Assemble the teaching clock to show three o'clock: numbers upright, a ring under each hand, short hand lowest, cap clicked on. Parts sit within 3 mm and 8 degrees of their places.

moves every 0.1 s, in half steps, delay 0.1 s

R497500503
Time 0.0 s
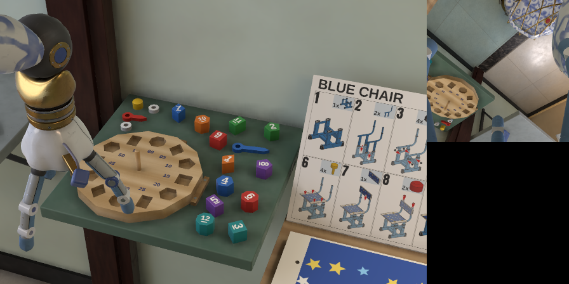C538 R447668431500600500400500504142t500418647i571541647m429541647e396577374

B502498498
B509494493
R499502502 B518489486
B526483479
B532478473
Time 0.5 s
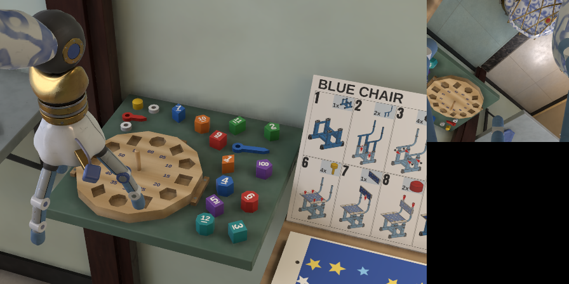C538 R452668435500600500400500507142t500418647i571541647m429541647e399577377

B538474469
B542471466
B545469464
B546468463
B544470464
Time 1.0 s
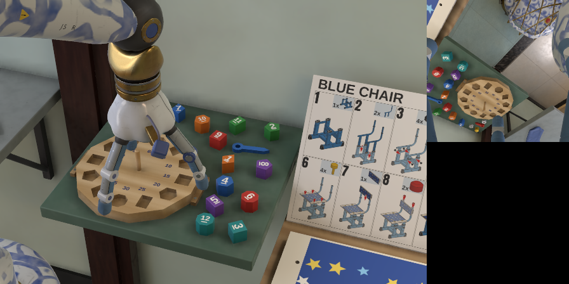C538 R475668447500600500402500519142t500418647i571541647m429541647e415577396

B541472466
B537475470
B531480475
B523485481
B515490487
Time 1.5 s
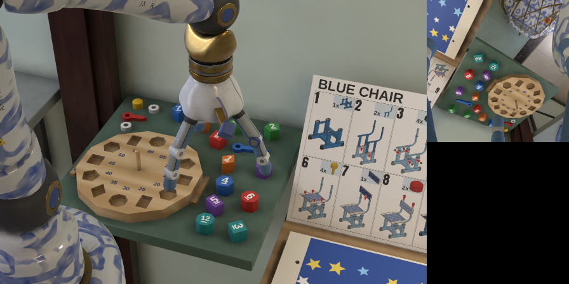C538 R498668456500600500405500530142t500418647i571541647m429541647e433577414

B506495495
hold
hold
hold
hold
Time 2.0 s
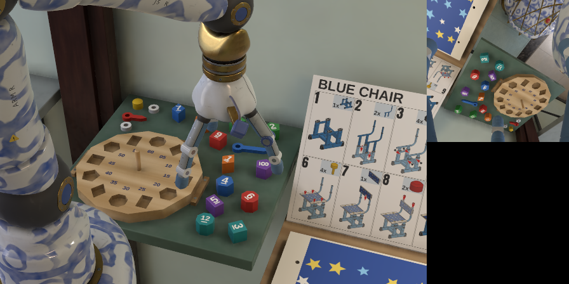C538 R501668457500600500405500532142t500418647i571541647m429541647e437577416

hold
R502500510500506500500t500502500i498499500m502499500
R508500525500514500500t500508500i493496500m507496500
R516500550500528500500t500512500i490494500m510494500
R521500569500540500500t500511500i490495500m509495500
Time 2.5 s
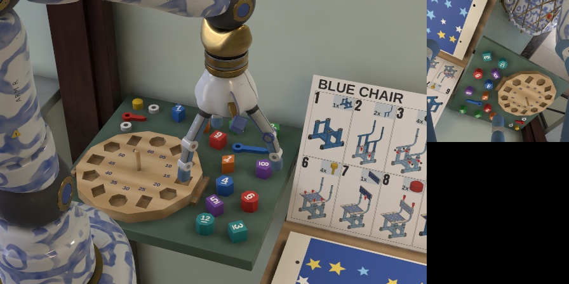C538 R502668461500600500408500539137t500423647i566538647m434538647e438576419

R526502586500548500500t500509500i491495500m509495500
R529504592502552500500t500506500i491495500m509495500
R530516596502554500500t500505500i491494500m509495500
R530530596502554500500t500505500i491494500m509495500
R528550588502550500500t500506500i491494500m509495500
